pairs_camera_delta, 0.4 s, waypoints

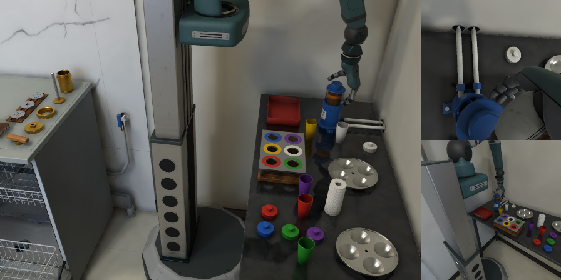R 476 -188 1534, -35 36 86, 46 87 -17, 87, tips 15 -4 125, 21 98 125, 5 98 125. Camera 1766, 0 -81 -58

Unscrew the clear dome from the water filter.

position x=-6 y=+2 z=-2 rotation rx=-0.1 ry=+43.7 rz=+31.2 grip=+1 index index_x=+0 index_y=+0 index_z=+0 middle middle_x=+0 middle_y=+0 middle_z=+0
